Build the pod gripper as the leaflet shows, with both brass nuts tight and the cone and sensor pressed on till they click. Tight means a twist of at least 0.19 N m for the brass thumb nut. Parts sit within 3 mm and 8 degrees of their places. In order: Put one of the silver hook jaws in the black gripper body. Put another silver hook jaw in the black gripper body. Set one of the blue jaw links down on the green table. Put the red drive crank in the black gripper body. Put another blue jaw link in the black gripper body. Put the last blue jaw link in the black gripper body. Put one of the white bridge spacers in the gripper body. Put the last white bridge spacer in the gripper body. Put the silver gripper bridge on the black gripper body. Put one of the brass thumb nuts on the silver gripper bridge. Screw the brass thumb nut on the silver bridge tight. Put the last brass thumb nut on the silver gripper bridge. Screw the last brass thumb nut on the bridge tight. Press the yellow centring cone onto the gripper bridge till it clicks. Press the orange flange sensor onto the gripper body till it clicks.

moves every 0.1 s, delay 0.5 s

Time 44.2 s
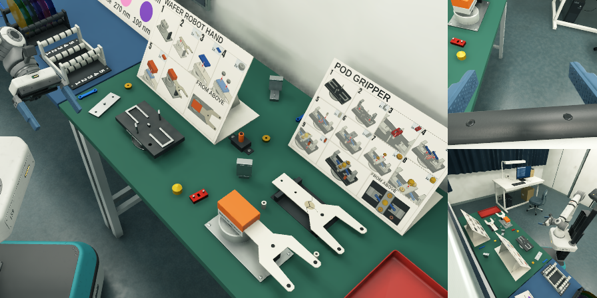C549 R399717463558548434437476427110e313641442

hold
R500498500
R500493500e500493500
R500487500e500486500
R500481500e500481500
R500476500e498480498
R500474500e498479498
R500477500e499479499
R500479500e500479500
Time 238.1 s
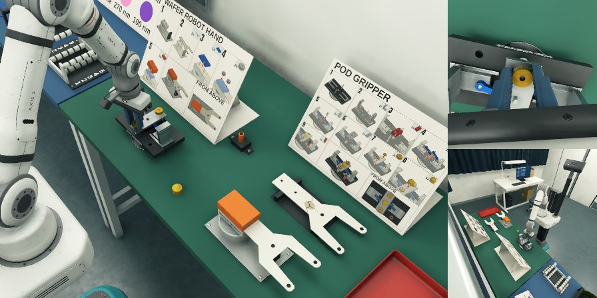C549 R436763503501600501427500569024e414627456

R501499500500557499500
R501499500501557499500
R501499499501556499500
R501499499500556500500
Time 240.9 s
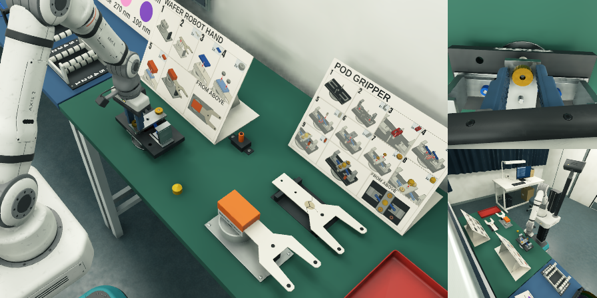C549 R437763503501600501413500549032e414627456

R500500500500444500500
R500500500500444500500
R500500500499444500500
R500499500499444500500
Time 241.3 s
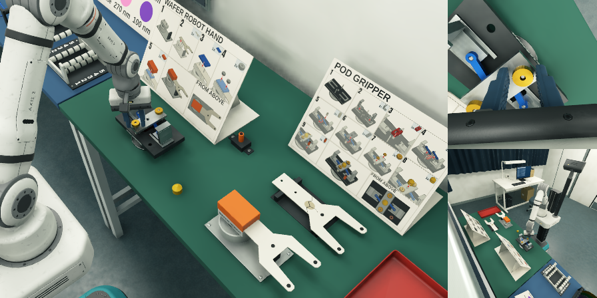C549 R437763503501600501405502469032e414626456

R500499500500444500500
R500500500500450501500
R500500500500458501469
R500500500500469500500
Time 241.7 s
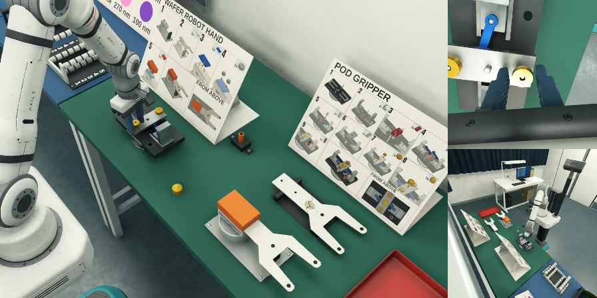C549 R437763503501600501459502409032e414627456

R500500500500480500500
R499500500500490500500
hold
hold
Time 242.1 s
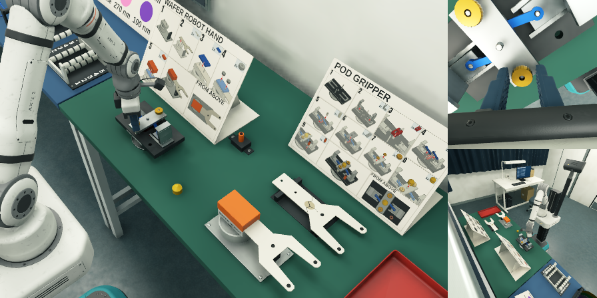C549 R437763503501600501530501405032e414627456

hold
hold
R499500499500523500500
R499500499500546500500
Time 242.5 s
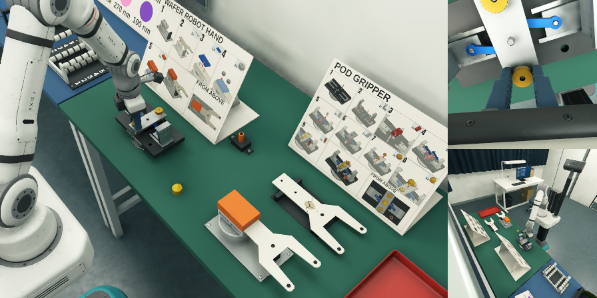C549 R437763503501600501548500412024e414627456

R499500499500556500500
R499500499500557500500
R499500500500557499500
R499500500500557499500
R499500500500557500500
R499500500501558500500
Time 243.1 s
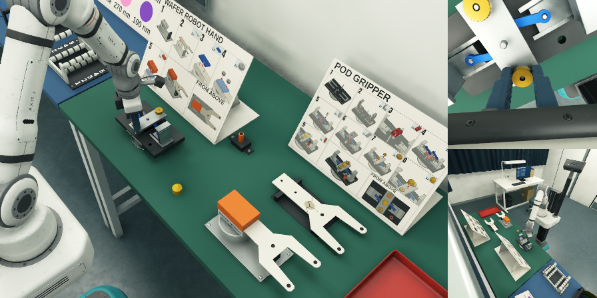C549 R437763503501600501508501400024e414627456

R500500500501557500500
R500500500500556500500
R500500500500556500500
R500500500500557499500
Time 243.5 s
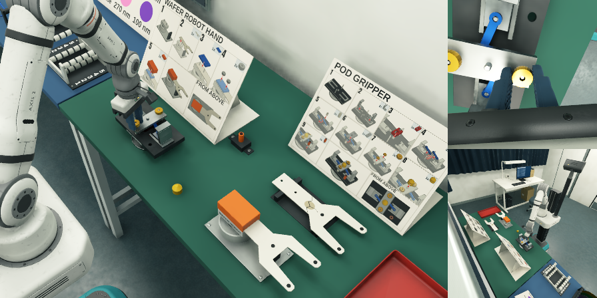C549 R437763503501600501432501427024e414627456

R500500500500557499500
R500500500500556500500
R501500500500556500500
R501500500500556499500
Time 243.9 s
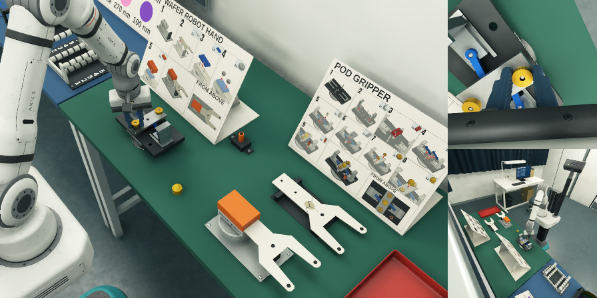C549 R437763503501600501400501502024e414627456

R501500500500556499500
R501500500500556500500
R501500500500556500500
R501500500500557499500
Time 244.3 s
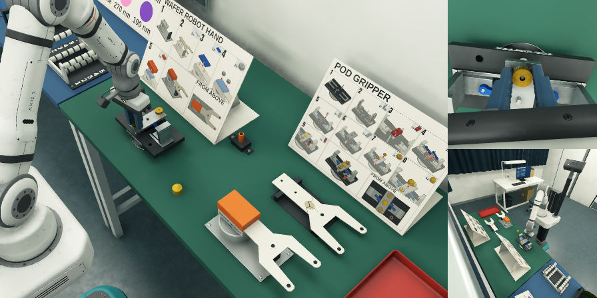C549 R436763503500600501435500576024e414627456

R501500499500557499500
R501500499500556499500
R501500499500556500500
R501500499500555500500
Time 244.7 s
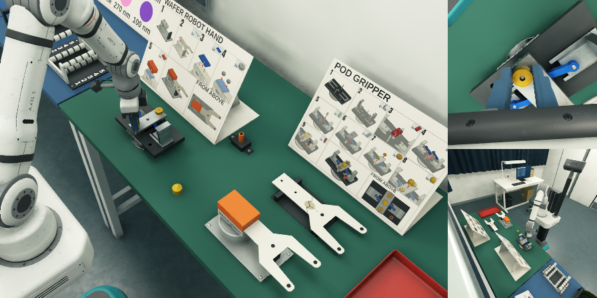C549 R436763503500600501512499599024e415627456

R501500499500550499500
R500500499500542499510
R500500499500531500507
R500500499500517500500
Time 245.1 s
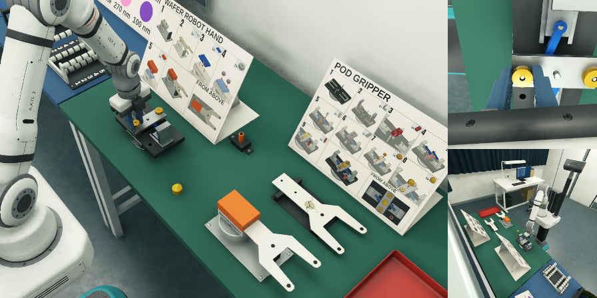C549 R436763503500600501581499558024e415627456

R500499499499487500500
R500499500500459500500
R500500500500446500500
R500500500500444500500
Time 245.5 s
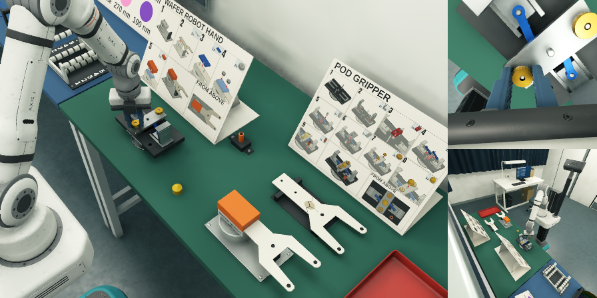C549 R437763503500600502600500494024e415627456

R500500500500444500500
R500500500500444500500
R500500499500444500500
R500500500500444501500
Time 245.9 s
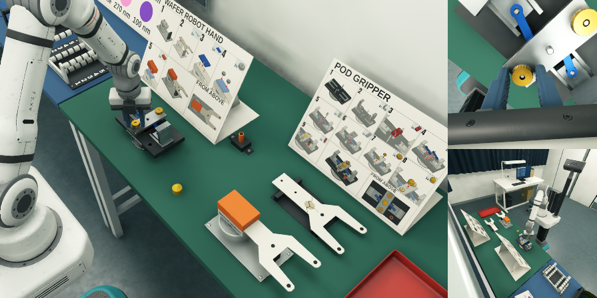C549 R437763503500600501597499523031e415627456

R500499500500444501500
R500500500500444500500
R500500500500444500500
R500500500500444500500
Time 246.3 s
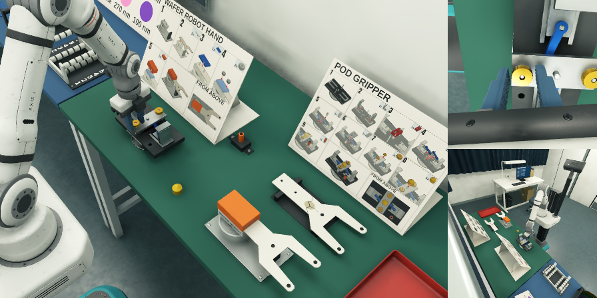C549 R437763503501600501549499587031e414627456

R500499500500443500500
R500499499500443500500
R500500500499444500500
R500500500499444500500
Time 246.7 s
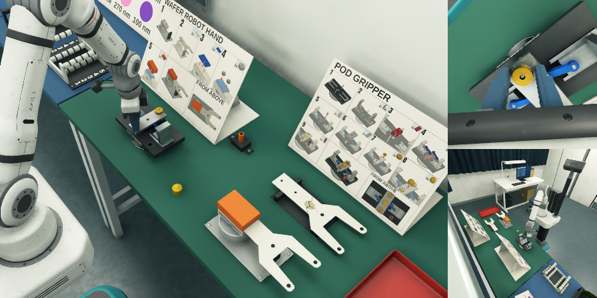C549 R437763503501600501468499595031e414627456

R500500500500444500500
R500500500500444501500
R500500500500444500500
R500500500500444500500
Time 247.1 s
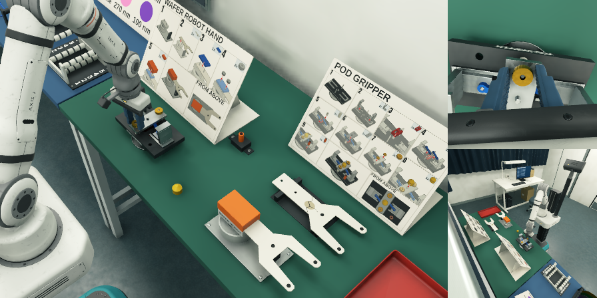C549 R437763503501600501408500540031e414627456

R500499500500444500500
R500499500500444500500
R500500500500443500500
R500500499500444500500
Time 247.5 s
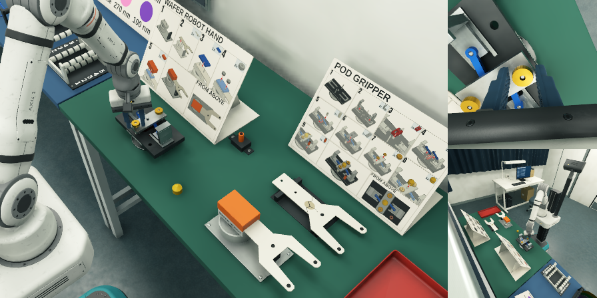C549 R437763503501600501409501459031e414627456

R500500499500451500500
R500500500500458500469
R500500500500469500500
R500500500500480500500
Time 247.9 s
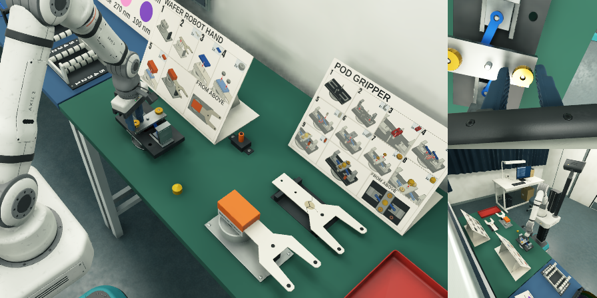C549 R437763503501600501468502405031e414627456

R500500499500490500500
hold
hold
hold
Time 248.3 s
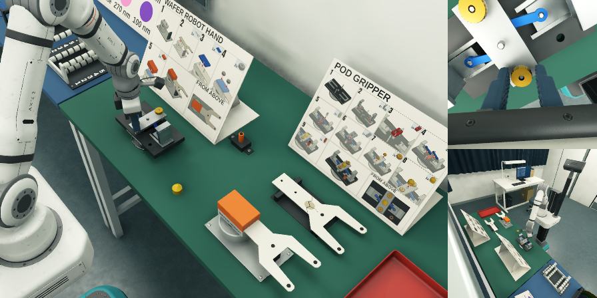C549 R437763503501600502536501407026e414627456

hold
R500500499500523501500
R500500499500546501500
R500500499500556500500
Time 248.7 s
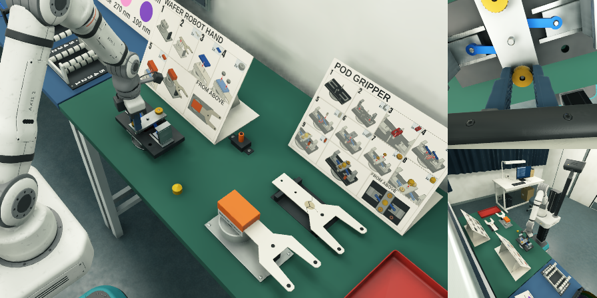C549 R437763503501600502548501412024e414627456

R500500500500557500500
R499500500500557500500
R499500500500556500500
R500500500500556500500
R500500500500556500500
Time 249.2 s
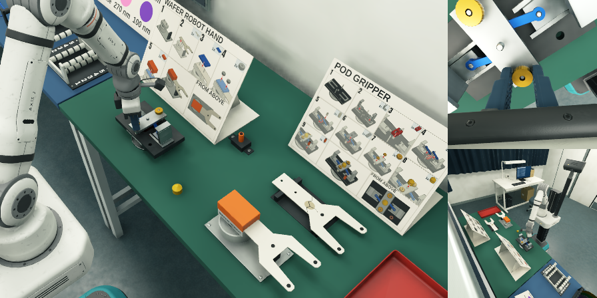C549 R437763503501600502497502400024e415627456

R500500500501556500500
R500500500501556500500
R500500501501557500500
R500500501500557500500
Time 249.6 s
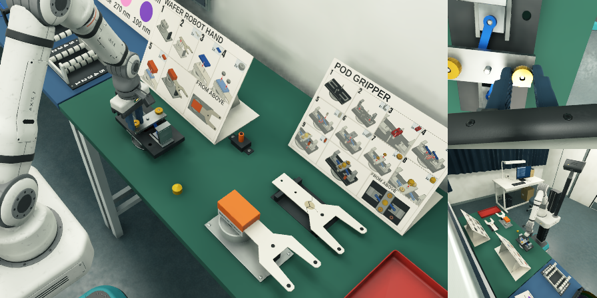C549 R437763503501600501424502435024e414627456

R500500501500556500500
R501500500501556500500
R501500500501556500500
R501500500501556500500
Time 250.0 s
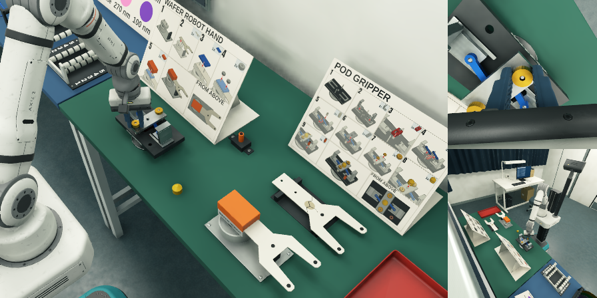C549 R437763503501600502401501513024e414627456

R501500500501556500500
R501500500500557500500
R501500500500557500500
R501500500501556500500
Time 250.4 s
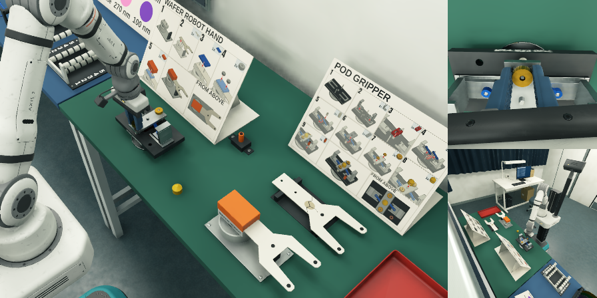C549 R436763503501600502443499582024e414627456

R501500500501556500500
R501500499500556500500
R501500499500556500500
R501500499500555500500
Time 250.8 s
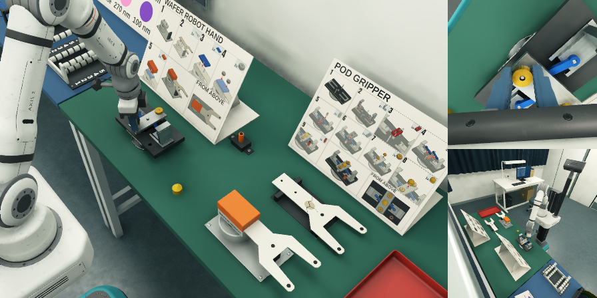C549 R436763503501600501522498597024e414627456

R501500499500550500500
R501500499500542500510
R500500499500531500507
R500500499500517500500
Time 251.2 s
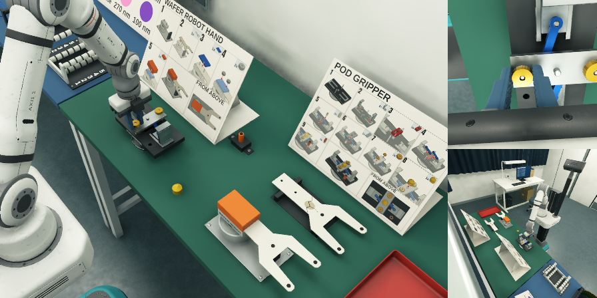C549 R436763503501600501587498550024e414627456

R500499499500488500500
R500499500500460499500
R500500500500446499500
R500500500499443500500
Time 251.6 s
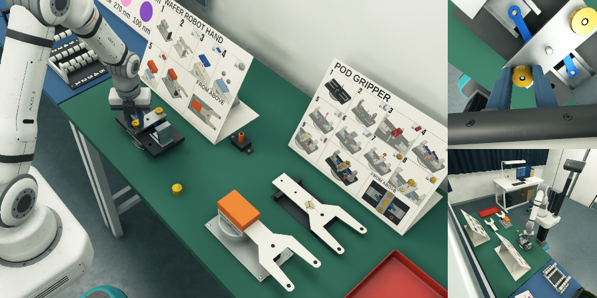C549 R437763503501600501599499490030e414627456

R500500500499444500500
R500500500500444500500
R500500500500444500500
R500499500500444500500
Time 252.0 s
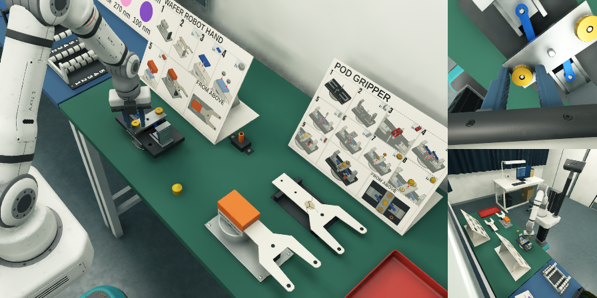C549 R437763503502600502594498533031e414627456

R500500500499444500500
R500500500499443500500
R500500500500443500500
R500500500500444500500
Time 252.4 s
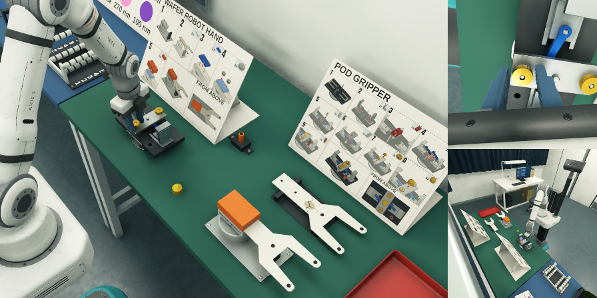C549 R437763503502600502539498592031e414627456

R500500500499444500500
R500500500499444500500
R500499500500444500500
R500499499500444500500
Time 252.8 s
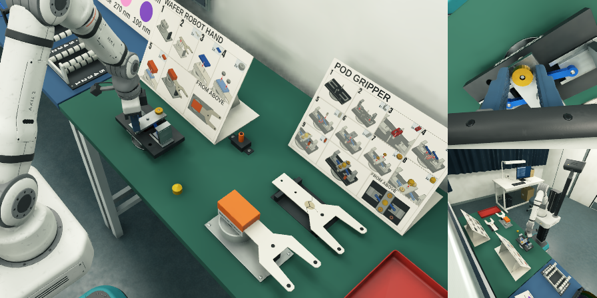C549 R437763503502600502458499591031e414627456

R500500500500444500500
R500500500500444500500
R500500500500444500500
R500500499499444500500
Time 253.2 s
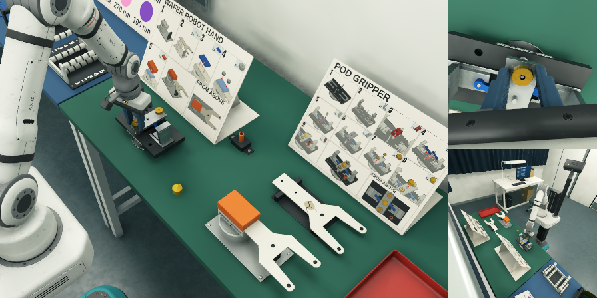C549 R437763503501600502405500531031e414627456

R500500500499444499500
R500500500500443500500
R499499500500443500500
R500499499500445500500
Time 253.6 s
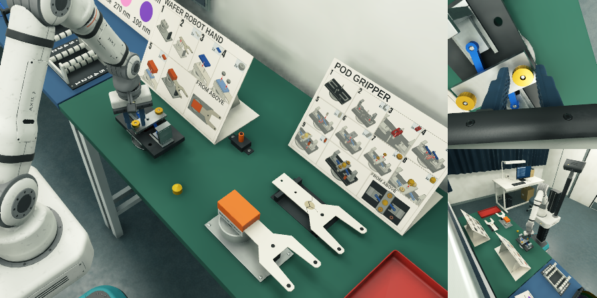C549 R437763503500600502413502450031e415627456

R500500500500451500500
R500500500500458500469
R500500500500469500500
R500500500500480500500
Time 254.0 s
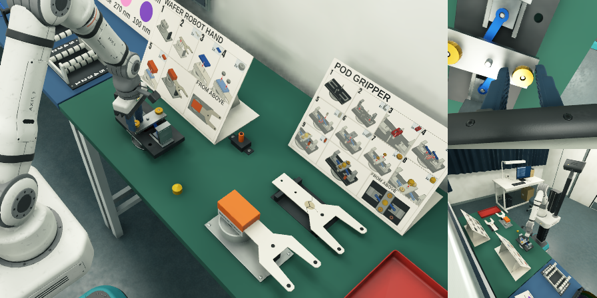C549 R437763503501600501479501402031e415627456

R500500500500490500500
hold
hold
hold
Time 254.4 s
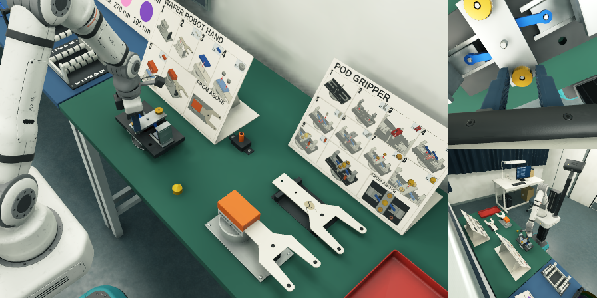C549 R437763503501600501540501408027e414627456

R500500499500500500500
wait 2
R500500499500523500500
R500500499500546500500
R500500499500556500500
R500500500500556500500
R500500500500556500500
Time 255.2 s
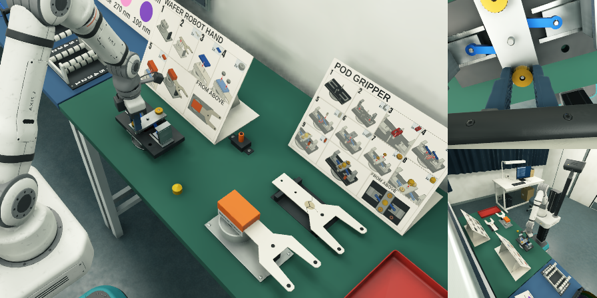C549 R437763503501600501548501412024e415627456

R500500500500556499500
R500500500500556499500
R500500500500556500500
R500500500500557500500
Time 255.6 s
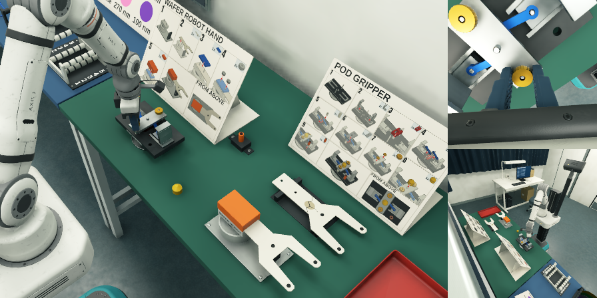C549 R437763503501600501486501401024e415627456

R500500500500557500500
R500500500500556500500
R500500500500556500500
R500500500500556500500
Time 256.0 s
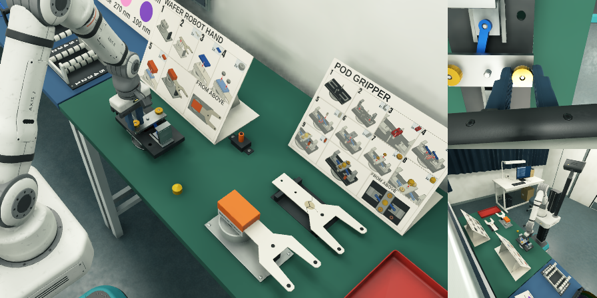C549 R437763503501600501417501444024e414627456

R500500500500556500500
R500500500500556500500
R500500500500557499500
R501500500500557499500
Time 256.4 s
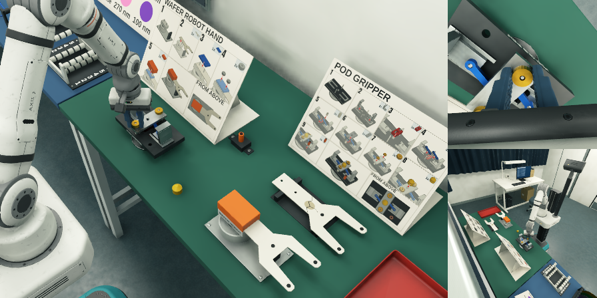C549 R437763503500600501403500523024e415627456

R501500500500556500500
R501500500500556500500
R501500500500556500500
R501500500500556500500
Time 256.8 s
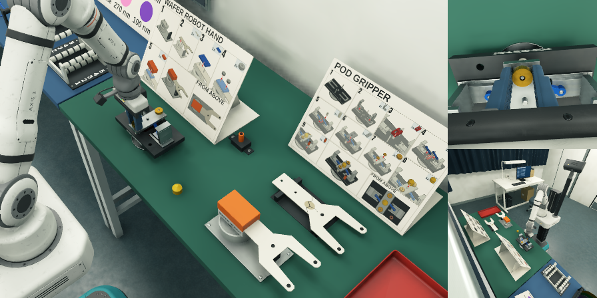C549 R436763503500600501452499587024e415627456

R501500499500556500500
R501500499500556500500
R500500499500555500500
R500500499499550500500
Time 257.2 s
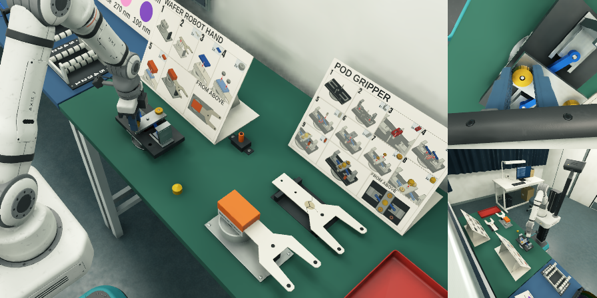C549 R436763503500600501532499595024e415627456

R500500499499542500510
R500500499500531500507
R500500499500517500500
R500499500500488500500
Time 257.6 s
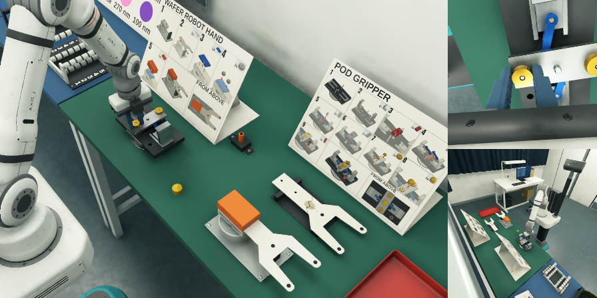C549 R436763503500600502591499540024e415627456

R500499501500460500500
R500500500500446500500
R500500500500443500500
R500500500500443500500
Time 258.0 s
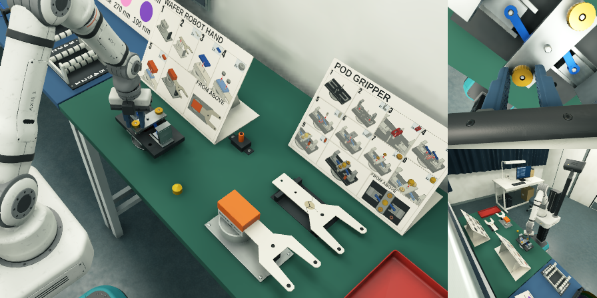C549 R437763503500600502599500486031e415627456

R500500500500444500500
R500500500500444500500
R500500500500444500500
R500500500500444500500
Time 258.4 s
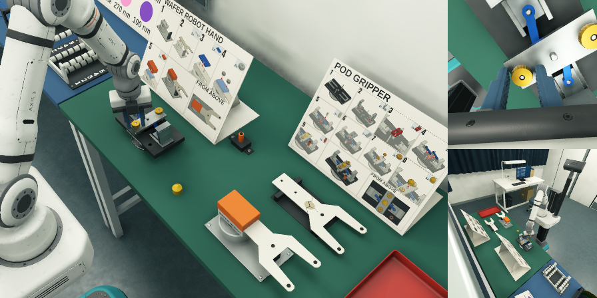C549 R437763503500600501591499542031e415627456

R500500499500444501500
R500499499500444501500
R500499500500444500500
R500500500500444500500
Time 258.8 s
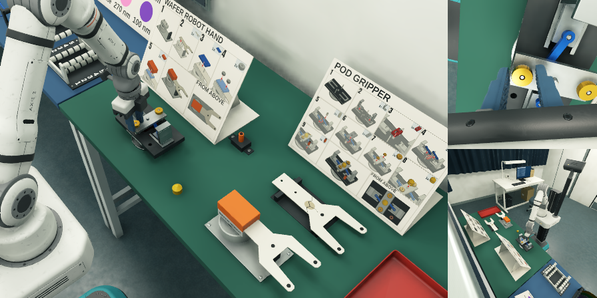C549 R437763503501600501529499596031e415627456

R500500500500443500500
R500500500500443500500
R500500500500444500500
R499500500500444500500
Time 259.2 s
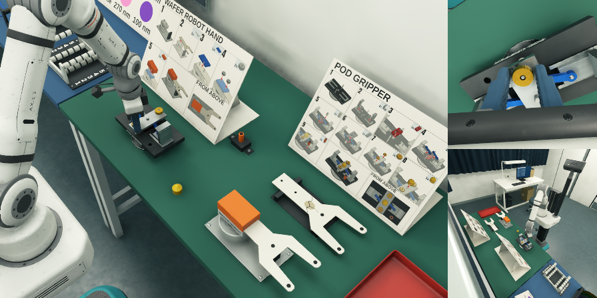C549 R437763503500600501450499586031e415627456

R500500500500444500500
R500499500500444500500
R500499500500444500500
R500500500500444500500
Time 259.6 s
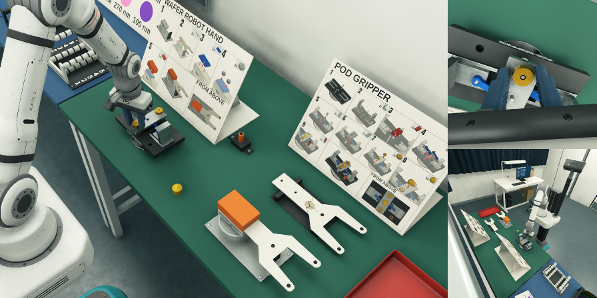C549 R437763503500600501402500520031e415627457

R500500499500444500500
R500500499500444500500
R500500500500444500500
R500500500500444500500
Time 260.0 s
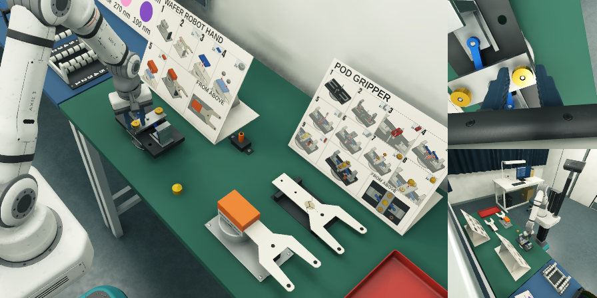C549 R437763503501600501419501442031e415627456

R500500500500445500500
R500499500500450500500
R500499500500458500469
R500500500500469501500
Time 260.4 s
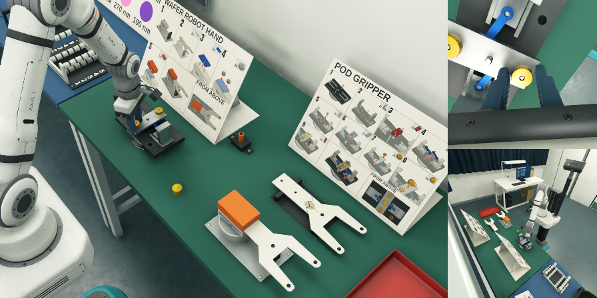C549 R437763503501600501488501401031e414627456

R500500500500479501500
R500500500500490500500
R500500500500497500500
hold
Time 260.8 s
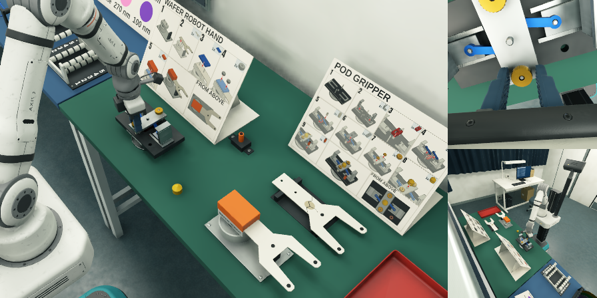C549 R437763503501600501560500420031e414627456

hold
hold
hold
hold
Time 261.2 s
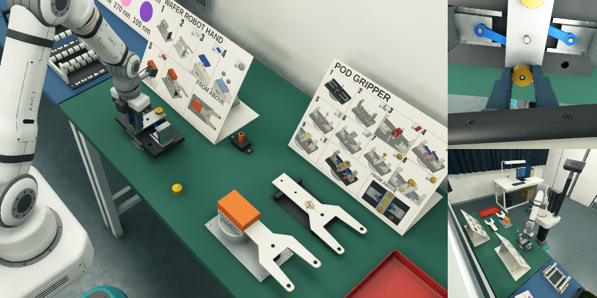C549 R437763503501600501579500439024e415627456

hold
R500501500
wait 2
R500501500500523500500
R500501500500546499500
R500501500500556499500
R500501500500557499500
R500501500500557500500
R500501500500557500500
R500501500500557500500
